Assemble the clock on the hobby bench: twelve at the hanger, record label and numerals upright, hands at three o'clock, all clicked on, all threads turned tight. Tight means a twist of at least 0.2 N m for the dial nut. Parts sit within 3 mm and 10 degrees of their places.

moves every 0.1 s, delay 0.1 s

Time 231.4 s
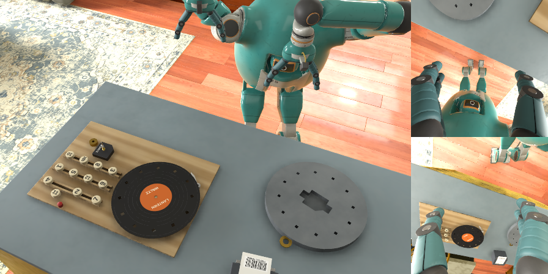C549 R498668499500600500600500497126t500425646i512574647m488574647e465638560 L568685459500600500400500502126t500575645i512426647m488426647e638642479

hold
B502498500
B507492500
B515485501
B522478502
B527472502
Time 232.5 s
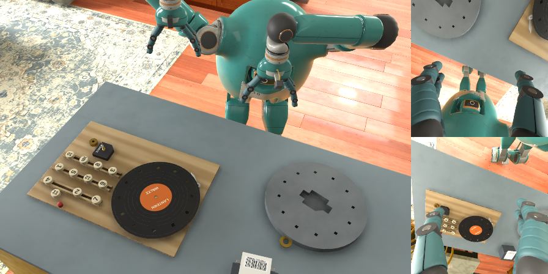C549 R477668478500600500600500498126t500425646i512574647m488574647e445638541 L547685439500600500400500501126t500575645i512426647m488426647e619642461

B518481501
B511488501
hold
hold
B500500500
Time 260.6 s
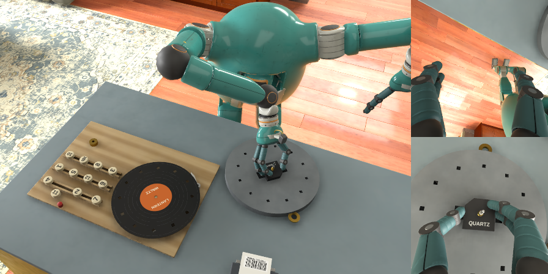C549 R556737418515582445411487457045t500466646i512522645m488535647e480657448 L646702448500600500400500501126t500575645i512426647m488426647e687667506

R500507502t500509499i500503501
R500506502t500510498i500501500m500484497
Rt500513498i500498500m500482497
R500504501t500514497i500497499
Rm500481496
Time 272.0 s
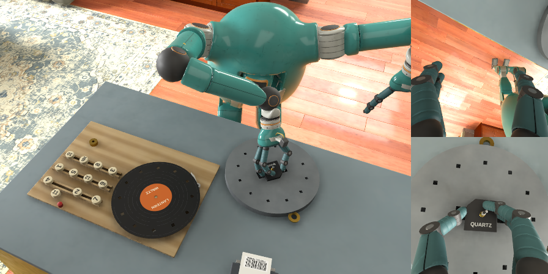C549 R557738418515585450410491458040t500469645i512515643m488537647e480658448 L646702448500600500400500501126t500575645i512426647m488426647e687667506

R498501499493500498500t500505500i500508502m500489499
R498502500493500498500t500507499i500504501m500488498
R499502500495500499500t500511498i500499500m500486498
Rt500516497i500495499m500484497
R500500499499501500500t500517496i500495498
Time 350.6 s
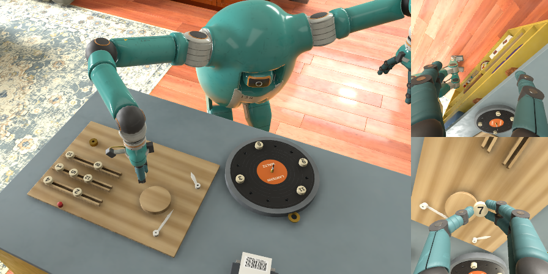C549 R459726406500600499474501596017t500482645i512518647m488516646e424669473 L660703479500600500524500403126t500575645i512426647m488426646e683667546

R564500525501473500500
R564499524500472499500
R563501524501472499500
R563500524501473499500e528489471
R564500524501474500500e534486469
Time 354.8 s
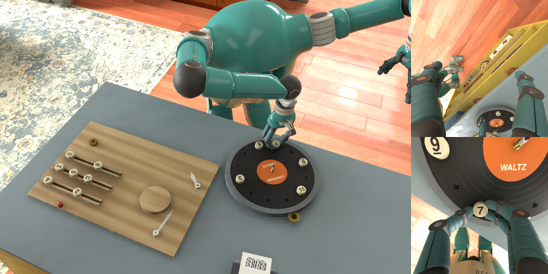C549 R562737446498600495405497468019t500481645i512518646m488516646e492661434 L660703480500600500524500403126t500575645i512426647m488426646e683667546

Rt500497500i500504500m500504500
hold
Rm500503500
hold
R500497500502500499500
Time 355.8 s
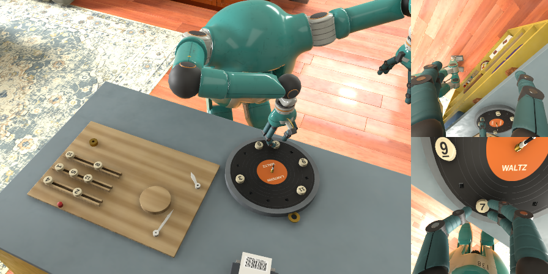C549 R564734446504600501406504467028t500477645i512522647m488522646e489661434 L660703479500600500524500403126t500575645i512426647m488426646e683667546

R505506502501501497500
R499511501
R494514500
R493518501i500502501
R494519501m500504503
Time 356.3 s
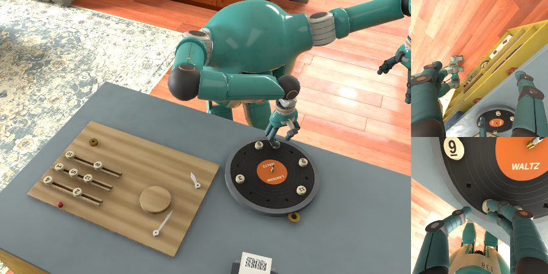C549 R565735447508600502406509468025t500477645i512519644m488519644e488663433 L660703480500600500524500403126t500575645i512426647m488426646e683667546

Ri500508504m500507504
Ri500510506m500510506
Ri500513506m500512506
Ri500514507m500514507
R498512502i500516507m500515507e501503499
R499504501i500517507m500516507e500500500
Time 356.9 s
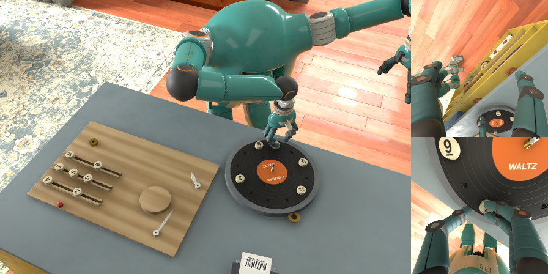C549 R565736447508600501406508468022t500477645i512516644m488516643e488663433 L660703480500600500524500403126t500575645i512426647m488426646e683667546

R498498500i500518506m500517506e498498501
R496493499i500517505m500517505
R493486499500503500500i500514503
R489478498500509500500i500500499m500498499
R477479497500516500500i500491497m500491497
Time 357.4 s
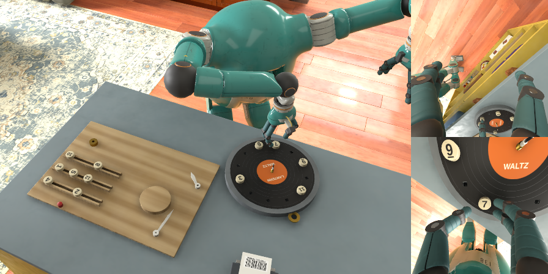C549 R563730447508600502405508471040t500477645i512534651m488534650e486660434 L660703479500600500524500403126t500575645i512426647m488426646e683667546

R461488494500522501500i500489496m500490496
R447497492500525501500e448494516
R440500490500526501500m500497499e441497522
R437500490500526501500
R436501491501526502500
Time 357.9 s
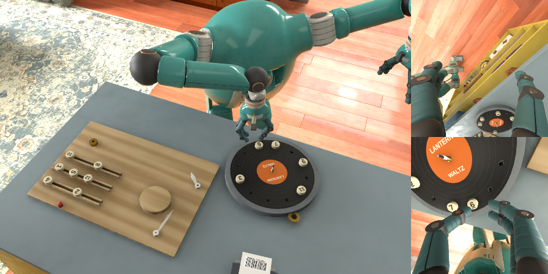C549 R538726443508600498401508513029t500477645i512523646m488523647e463656442 L660703479500600500524500403126t500575645i512426647m488426646e683667546

R437501491501526502500
R437501490501526502500
R436500490501525501500
R436500490501525501500
R437500490501526502500
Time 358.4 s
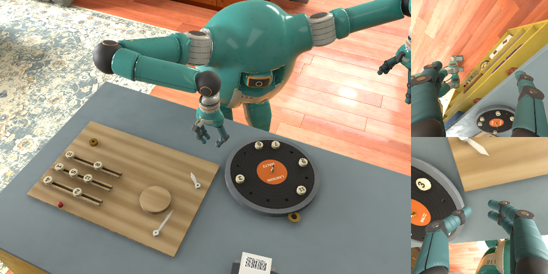C549 R504726437505600497419506558029t500477645i512523646m488523647e433663462 L660703479500600500524500403126t500575645i512426647m488426646e683667546

R437500489500526502500
R437500489500526502500
R437500490501526501500e482513539
R437501490501525501500e486513535
R437501489501525501500e490511529
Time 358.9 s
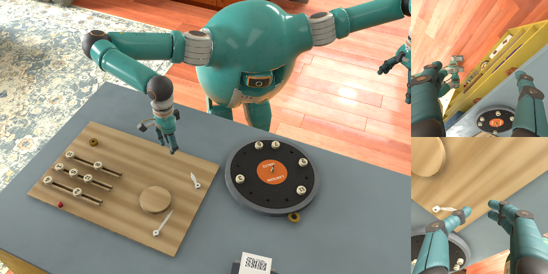C549 R470726432503600497455504589029t500477645i512523646m488523647e418671486 L660703480500600500524500403126t500575645i512426647m488426646e683667547

R436501490501526501500e494507524
R437500490501526501500e496504519
R437500490501526501500e498503511
R437500489501526501500e499500506
R441502490501525501500e500499502
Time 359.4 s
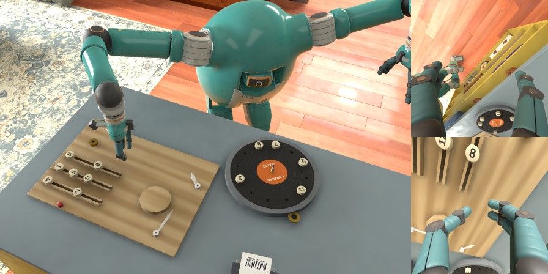C549 R432726426502600499507501600029t500477645i512523646m488523647e414675499 L660703480500600500524500403126t500575645i512426647m488426646e683667546

R450504492501525501500e500500499
R464509494501521501500
R480515496500514501500
R492517498500508501500
R498513500
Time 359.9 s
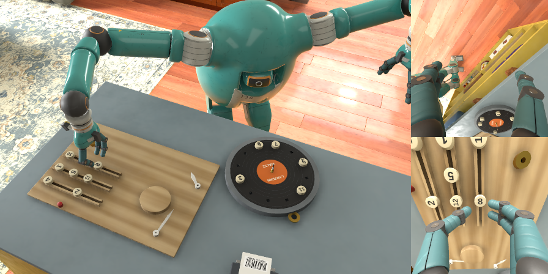C549 R415731423501600500538499593029t500477645i512523646m488523647e415674498 L660703479500600500524500403126t500575645i512426647m488426646e683667547

R501507500
R501503500
hold
R500500500
hold
R500502500
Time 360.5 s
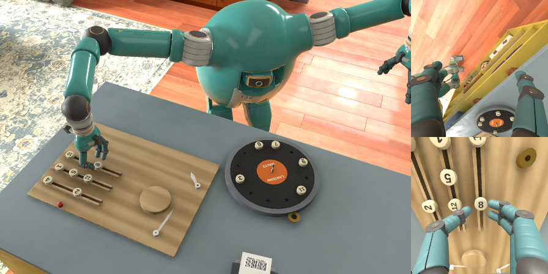C549 R415734423501600500539499592029t500477645i512523646m488523647e415674498 L660703479500600500524500403126t500575645i512426647m488426646e683667547

R500506501
R500510501
R500512501
R500510500
R500507500
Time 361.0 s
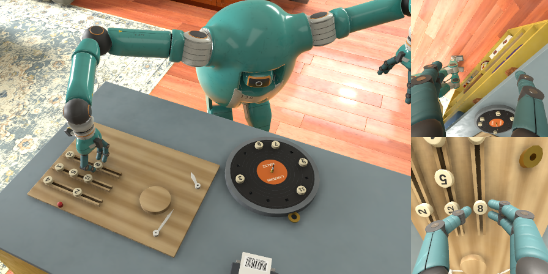C549 R415738424501600500539499592029t500477645i512523646m488523647e415674498 L660703479500600500524500403126t500575645i512426647m488426646e683667547

hold
hold
R500500500
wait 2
Rt500505500i500495500m500495500
hold
Rt500505500m500495500
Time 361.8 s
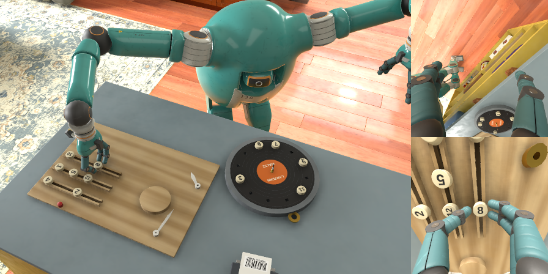C549 R415740424501600500539499592025t500479645i512521646m488521647e415674498 L660703479500600500524500403126t500575645i512426647m488426646e683667547

Rt500505500i500495500m500495500
Rt500499500m500495500
Rt500503499i500498499m500498499
Rt500508497i500496498m500496498
Rt500512495i500494497m500493497
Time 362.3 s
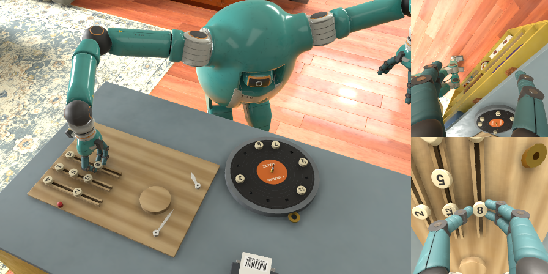C549 R415740424501600500539499592020t500481646i512518647m488517647e415674498 L660703480500600500524500403126t500575645i512426647m488426646e683667547

hold
Rt500511496i500492498m500492497
hold
Rt500510497
R500497500
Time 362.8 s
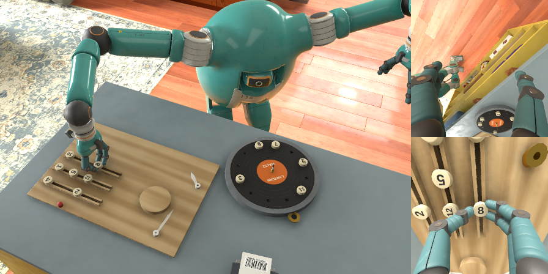C549 R415740424501600500539500592017t500483645i512518646m488517646e415674498 L660703479500600500524500403126t500575645i512426647m488426646e683667547

R500491500
R501481500500499500500
R502471500500498500500e500501502
R509471501500493500500e500501500
R522481502500485500500e500501500
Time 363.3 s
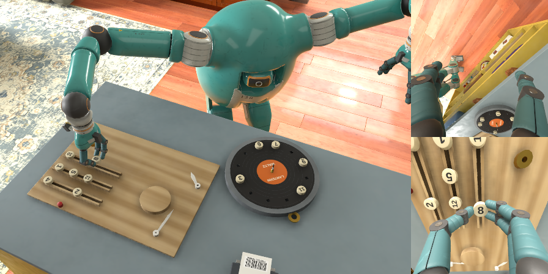C549 R417729424501600500535500594018t500483645i512518647m488517646e415674498 L660703480500600501524500403126t500575645i512426647m488426646e683667546

R538491504500479500500e500500499
R552497505500477500500e500501497
R561499506500476500500e501499492
R564500506500476499500e503497486
R565500506501476499500e505495480
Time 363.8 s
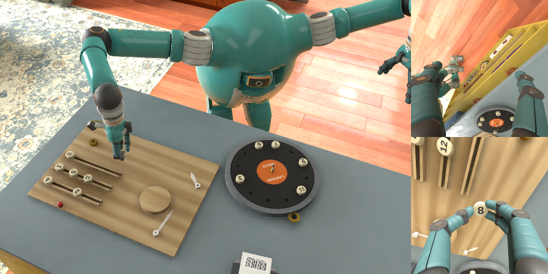C549 R441727426500600500497500600017t500483645i512518647m488517646e415674497 L660703479500600500524500403126t500575645i512426647m488426646e683667546

R565500506500475499500
R565500507500475499500
R565500507500476499500
R565500506501476500500
R565500506500476500500
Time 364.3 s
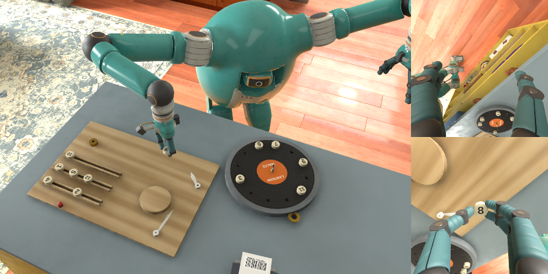C549 R476726430500600500453500588017t500483645i512518647m488517646e419670482 L660703480500600500524500403126t500575645i512426647m488426646e683667546

R565500506500476499500e529484456
R564500507500476499500
R564499506500475499500
R565500506501475499500
R565500506500476499500e553486461
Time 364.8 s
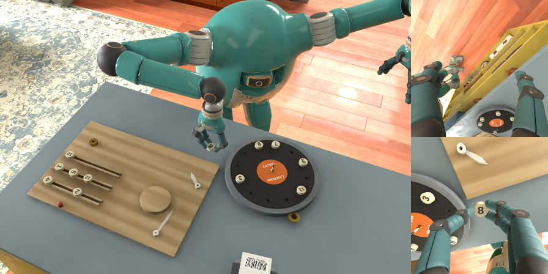C549 R514726433500600500416500555017t500483645i512518647m488517646e442661453 L660703479500600501524500403126t500575645i512426647m488426646e683667546

R565500507500476500500
R565499507500476500500
R565500506500476499500
R564500506500476499500e561498480
R564500506500476499500e562499486
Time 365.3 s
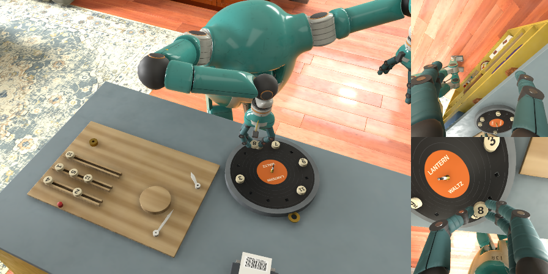C549 R546726437499600500401499517017t500483645i512518647m488517646e469658439 L660703479500600500524500403126t500575645i512426647m488426646e683667546

R561500506499475499500
R554503506500475499500
R540505504500479499500
R523508502500486499500
R510509501499492499500
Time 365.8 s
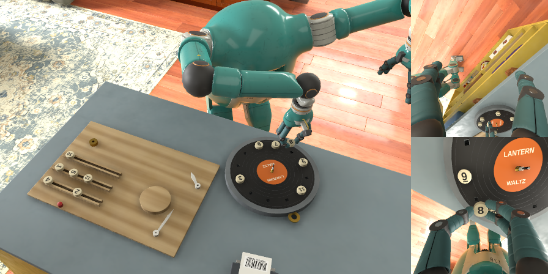C549 R573728439500600500403500475017t500483645i512518647m488517646e498660434 L660703479500600500524500403126t500575645i512426647m488426646e683667546

R502511500
R500511500500499500500
R500509500
R500507500
R499504500
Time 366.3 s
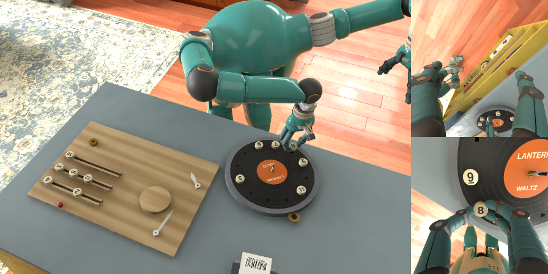C549 R575733439500600500405500470017t500483645i512518647m488517646e501663433 L660703479500600500524500403126t500575645i512426647m488426646e683667546

hold
R500500500
hold
Ri500491497
hold
R500502500499500500500
R500505500498499500500
R500507501
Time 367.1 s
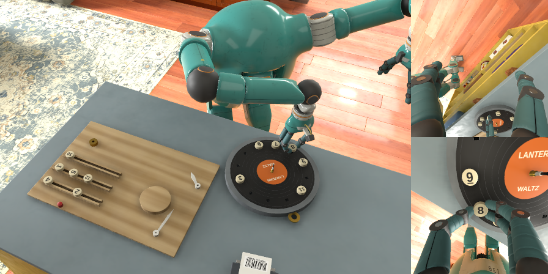C549 R574734439500600499405500470017t500483645i512518646m488517646e501664433 L660703479500600500524500403126t500575645i512426647m488426646e683667546

R500507501499499501500
R500506500
R500505500500500500500
R499505500
hold
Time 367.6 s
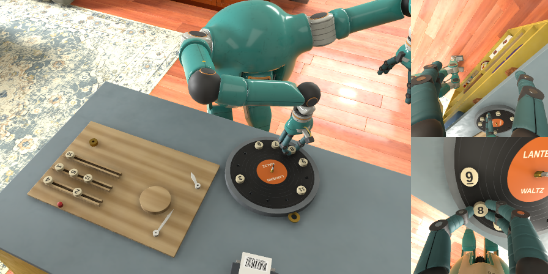C549 R575737440499600497405499469017t500482645i512518646m488517646e502665433 L660703479500600500524500403126t500575645i512426647m488426646e683667546

hold
R500500500
hold
Rt500505498i500496498m500496499
Rt500499500i500499500m500499500
Rt500498500i500502500m500502500
Rt500498500i500503500m500503500
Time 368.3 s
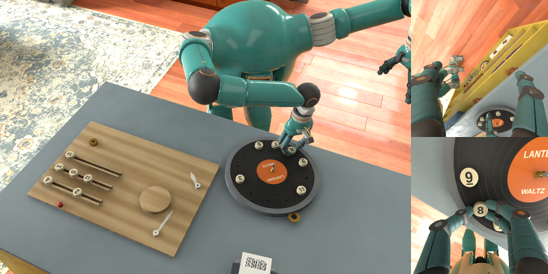C549 R574738440499600498405499469019t500481645i512518646m488517647e502665432 L660703479500600500524500403126t500575645i512426647m488426646e683667546

Rt500497500i500504500m500504500
Rt500497500
Rt500497500
Rt500497500
R500497500501500499500t500499500
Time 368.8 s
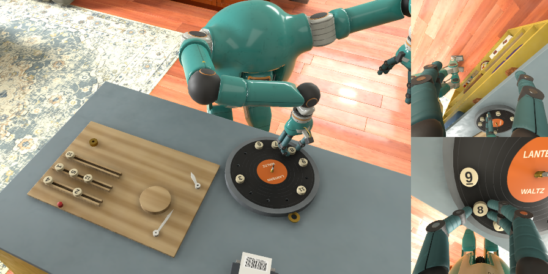C549 R574738440499600498405499469027t500477645i512522647m488521647e502665432 L660703479500600500524500403126t500575645i512426647m488426646e683667546

R500490499502500498500e495495501
R502488500503500497500m500501500e495495501
R508490502502500496500e498496501
R511496504502500495500
R511500504501500496500
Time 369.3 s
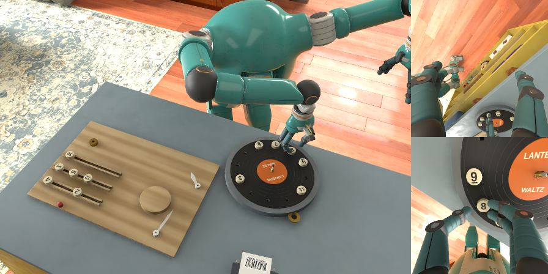C549 R577733440506600501405506469029t500476645i512522647m488522647e500664433 L660703479500600500524500403126t500575645i512426647m488426646e683667546

R505506502501500497500
R499512500
R495515499
R494519500i500502501m500502501
R495520500
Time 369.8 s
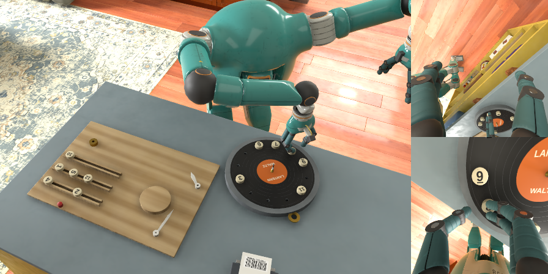C549 R578735441509600501405509469024t500476645i512518644m488518644e500665432 L660703480500600500524500403126t500575645i512426647m488426646e683667546

R497518501i500507504m500507504
Ri500510505m500510505
Ri500512506m500512506
Ri500514507m500514507
R499512501i500515507m500515507
R499504500i500516507m500516507
R498498500i500517506m500517506
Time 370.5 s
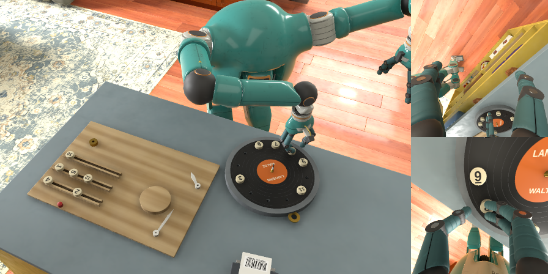C549 R577735441509600501405508469023t500477645i512517644m488517644e499666432 L660703480500600500524500403126t500575645i512426647m488426646e683667547

R496493499i500516505m500516505
R493487499501499500500m500512503
R489478498500497500500i500499499m500497499
R477478496500494500500i500491497m500491497
R460488493500492500500i500491496m500490496e459492504
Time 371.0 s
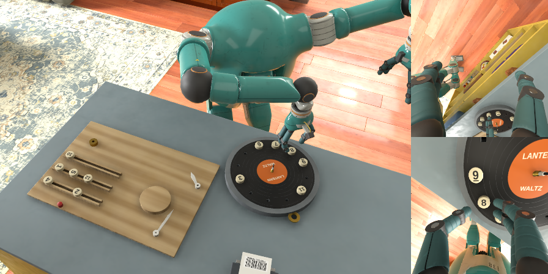C549 R575729440508600502406508467039t500476645i512533650m488533650e496663433 L660703479500600500524500403126t500575645i512426647m488426646e683667546

R446497490500492501500i500494498
R438500489500491501500i500497499
R436501489500491501500m500499500
R435501489500491501500
R435500488500491502500e443504525
